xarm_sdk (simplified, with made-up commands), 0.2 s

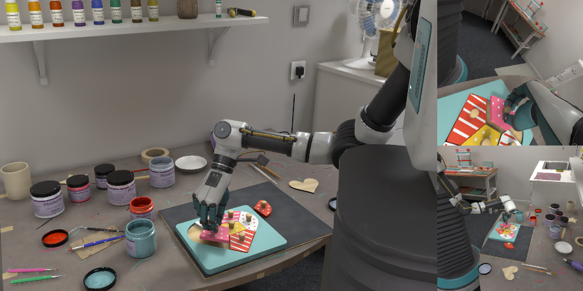R 435 -281 72, 0 0 -100, 27 96 0, 11, tips 15 34 125, 24 61 125, 6 60 126, -10 40 63, -21 39 57. Base. Camera 179 563 675, 26 -88 -40, -96 -28 -1
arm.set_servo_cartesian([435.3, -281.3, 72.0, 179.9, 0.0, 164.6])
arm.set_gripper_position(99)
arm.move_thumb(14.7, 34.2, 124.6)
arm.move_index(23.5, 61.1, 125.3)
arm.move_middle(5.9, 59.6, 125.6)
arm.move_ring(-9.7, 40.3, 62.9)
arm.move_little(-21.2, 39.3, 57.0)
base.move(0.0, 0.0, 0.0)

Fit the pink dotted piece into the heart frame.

arm.set_servo_cartesian([434.9, -281.3, 62.3, 180.0, 0.1, 164.8])
arm.set_gripper_position(0)
arm.move_thumb(15.1, 37.6, 123.4)
arm.move_index(23.8, 59.1, 124.9)
arm.move_middle(5.8, 59.1, 124.8)
arm.move_ring(-9.8, 40.3, 62.6)
arm.move_little(-21.0, 39.3, 57.0)
base.move(0.0, 0.1, 0.0)
